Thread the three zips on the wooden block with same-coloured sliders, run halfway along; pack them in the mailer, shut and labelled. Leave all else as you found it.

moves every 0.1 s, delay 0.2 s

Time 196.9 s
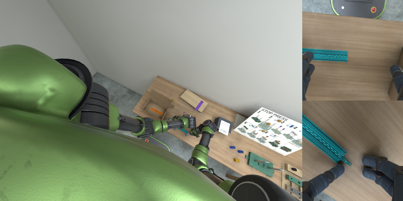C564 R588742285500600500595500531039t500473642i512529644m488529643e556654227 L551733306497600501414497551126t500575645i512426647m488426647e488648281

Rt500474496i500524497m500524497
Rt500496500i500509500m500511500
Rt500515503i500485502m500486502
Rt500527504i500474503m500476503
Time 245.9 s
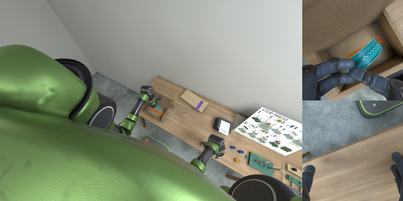C564 R616733250501600499432502573126t500425646i512574647m488574646e540653211 L504710342513597522539515409000t500503629i512494632m488498630e452654268

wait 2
L497517495499499501500
L494535491497499502500
L494551490496499502500
L496555493497499501500
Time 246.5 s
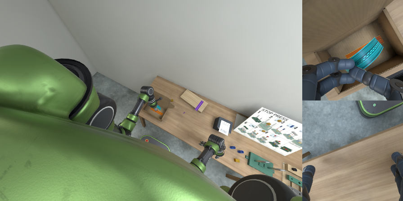C564 R616733250501600499432502573126t500425646i512574647m488574646e540653211 L504712341513597521539515409000t500503629i512494632m488498630e452654268

L498554496498499501500
L499550498
L499541499
L499530499
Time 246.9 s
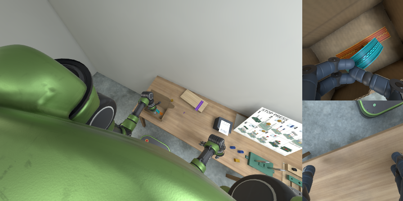C564 R616733250501600499432502573126t500425646i512574647m488574646e540653211 L503731339511598518540512409000t500503629i512494632m488498630e452654270

L499517499
hold
L499502499
hold
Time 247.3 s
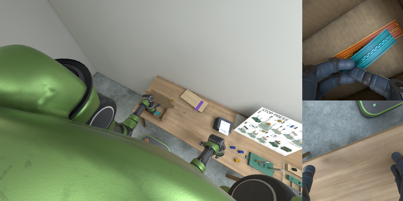C564 R616733250501600499432502573126t500425646i512574647m488574646e540653211 L503741339510598518540512409000t500503629i512494632m488498630e454654272

hold
hold
Lt500492494i500509494m500505497
Lt500501497i500502496m500497499
Lt500510500i500493498m500489500
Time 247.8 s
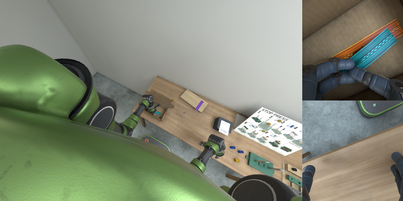C564 R616733250501600499432502573126t500425646i512574647m488574646e540653211 L503741339510598518540512409000t500503629i512494632m488498630e454654273

Lt500513500i500490498m500486500
Lt500513501i500489500m500488501
Lt500509501
Li500497500
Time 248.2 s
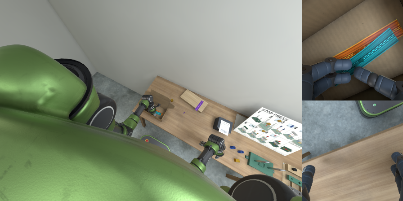C564 R616733250501600499432502573126t500425646i512574647m488574646e540653211 L503741339510598518540512409007t500513629i512488630m488489630e454654273

Lt500501500
L500499499t500499500
L500498499
L500495499
L499491499
L499482499
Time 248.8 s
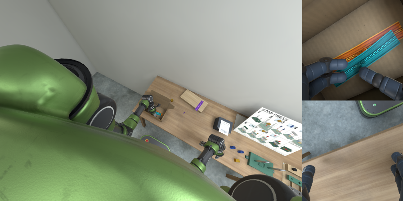C564 R616733250501600499432502573126t500425646i512574647m488574646e540653211 L503741339510598518540512409017t500518629i512484630m488484631e454654273

L499471500
L500462499
L500458499
L500456499
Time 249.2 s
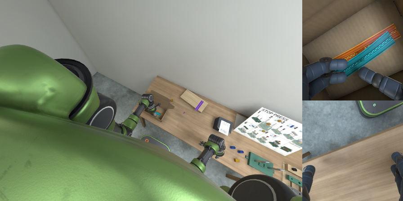C564 R616733250501600499432502573126t500425646i512574647m488574646e540653211 L503736339510598518540512409016t500517629i512484630m488484631e453654271

L499456499
L499464499
L499478500
hold
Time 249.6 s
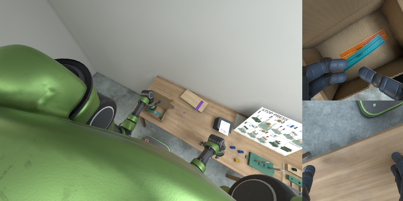C564 R616733250501600499432502573126t500425646i512574647m488574646e540653211 L503721339510598518540512409016t500517629i512484630m488484631e452654268

hold
hold
hold
hold
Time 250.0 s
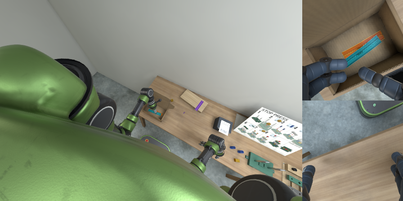C564 R616733250501600499432502573126t500425646i512574647m488574646e540653211 L503716339510598518540512409016t500517629i512484630m488484631e452654268

L500499499
hold
hold
L500500499
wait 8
L500491498503502497500
L502480497505504494500
L508465494508507490500
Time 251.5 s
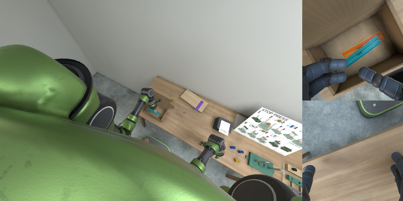C564 R616733250501600499432502573126t500425646i512574647m488574646e540653211 L503716339510598518540512409016t500517629i512484630m488484631e452654268

L515454491511509487500
L522447489512509486500
L527444488512509487500
L532444490511508488500
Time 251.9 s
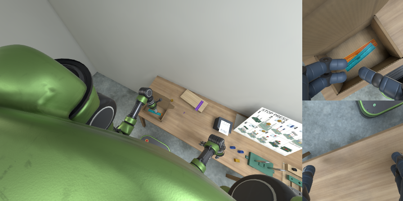C564 R616733250501600499432502573126t500425646i512574647m488574646e540653211 L506704337523594526535517408016t500517629i512484630m488484631e449654263

L534445492511508489500
L537446498511508490500
L538448505512509491500
L538453517513511493500
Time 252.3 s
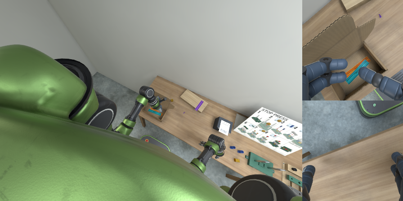C564 R616733250501600499432502573126t500425646i512574647m488574646e540653211 L518686335538586535529525407016t500517629i512484630m488484631e446653261

L536460529513512495500
L532472543514514498500
L526485553515515501500
L519500559515517505500
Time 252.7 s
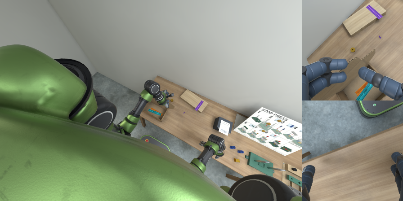C564 R616733250501600499432502573126t500425646i512574647m488574646e540653211 L531670341549577541519537409016t500517629i512484630m488484631e451654269

L513511561515518508500
L508521560515519511500
L505529557515519513500
L503537553515521516500
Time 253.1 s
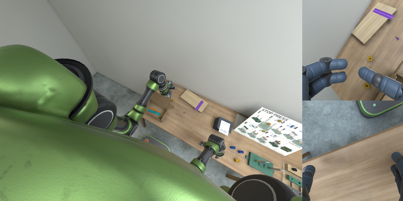C564 R616733250501600499432502573126t500425646i512574647m488574646e539653211 L537670361554572544499552415016t500517629i512484630m488484631e461654284

L502543548516522518500
L502549540516525521500
L502554531516527524500
L503555520514529527500
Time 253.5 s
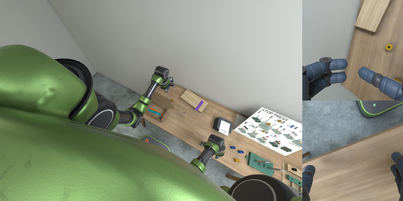C564 R616733250501600499432502573126t500425646i512574647m488574646e539653211 L539683379551574544469563429016t500517629i512484630m488484631e469651296

L505554510512530528500
L506550500509530529500
L507546493507529529500
L508536489503526527500
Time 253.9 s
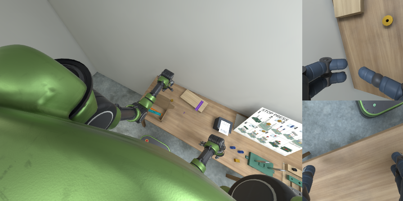C564 R616733250501600499432502573126t500425646i512574647m488574646e539653211 L540702386542582540431557456016t500517629i512484630m488484631e476647302

L507528489501522525500
L506518492498517522500
L504512494496513520500
L503505497496508513500
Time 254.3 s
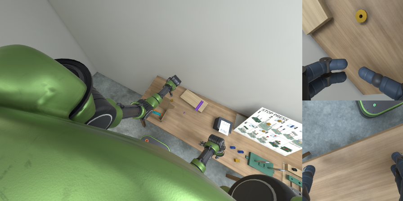C564 R616733250501600499432502573126t500425646i512574647m488574646e539653211 L542714383526591532407533482016t500517629i512484630m488484631e484643306

hold
hold
hold
hold
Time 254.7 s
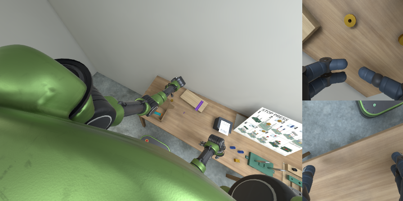C564 R616733250501600499432502573126t500425646i512574647m488574646e539653210 L543717382515595527402518490016t500517629i512484630m488484631e492638310

hold
B500500499
B499497490
B497491474
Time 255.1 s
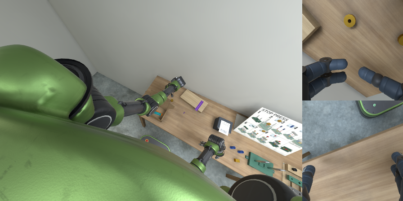C564 R616733250501600499432502573126t500425646i512574647m488574646e539653211 L543717382515595527402518490016t500517629i512484630m488484631e492638310

B495484456
B493480444
L503498496501500501500 B492478437
L501498497 B491478437
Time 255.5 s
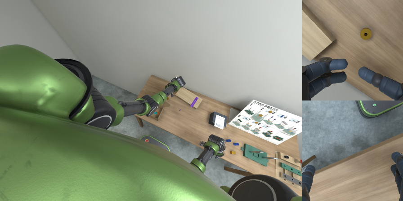C564 R617733249502600498432502573126t500425646i512574647m488574646e540653211 L544717381516595526402519490016t500517629i512484630m488484631e491638310

B492480444
B494485456
B497492473
hold
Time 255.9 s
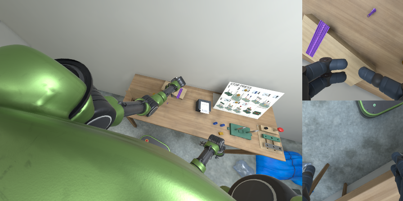C564 R615734250501600499432501573126t500425646i512574647m488574646e537653213 L542716383514595527402518490016t500517629i512484630m488484631e488638312

hold
hold
hold
hold
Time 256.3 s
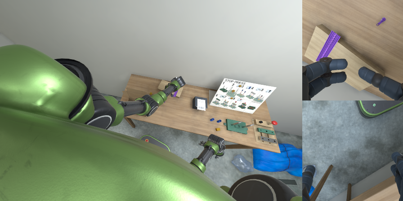C564 R616733250501600499432502573126t500425646i512574647m488574646e539653211 L543716383515595527402518490016t500517629i512484630m488484631e492638311

hold
hold
hold
hold
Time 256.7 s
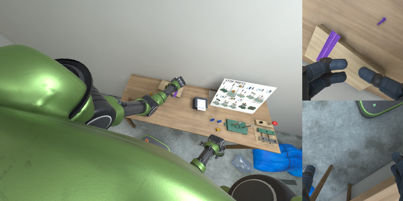C564 R616733250501600499432502573126t500425646i512574647m488574646e539653211 L543716382515595527402518491016t500517629i512484630m488484631e492638310

hold
R499503500e501504500 L499503499e501503501
R499511499e501512500 L499511499e501511501
R499521499e501520501 L499520498e501519501
